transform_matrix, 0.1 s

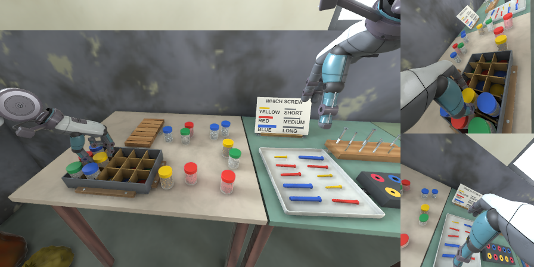R 670 -116 306, 0 0 -100, 100 0 0, 119, tips 21 -14 152, 30 130 154, 6 130 155. L 556 510 73, -1 0 -100, -85 52 1, 24, tips 21 -26 153, 22 -85 155, 8 -56 79. Camera 260 29 454, 79 27 -55, 32 -95 0
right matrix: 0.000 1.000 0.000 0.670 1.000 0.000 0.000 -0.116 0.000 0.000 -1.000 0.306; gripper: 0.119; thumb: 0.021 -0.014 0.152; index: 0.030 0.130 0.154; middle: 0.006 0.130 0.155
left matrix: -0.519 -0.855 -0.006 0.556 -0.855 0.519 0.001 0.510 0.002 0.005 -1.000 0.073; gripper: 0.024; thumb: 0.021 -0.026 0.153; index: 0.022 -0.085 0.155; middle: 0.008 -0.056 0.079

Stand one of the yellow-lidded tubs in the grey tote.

right matrix: 0.001 1.000 0.000 0.670 1.000 -0.001 0.000 -0.116 0.000 0.000 -1.000 0.306
left matrix: -0.513 -0.858 -0.006 0.556 -0.858 0.513 0.001 0.510 0.002 0.006 -1.000 0.072; gripper: 0.026; thumb: 0.022 -0.025 0.153; index: 0.022 -0.088 0.155; middle: 0.009 -0.055 0.079
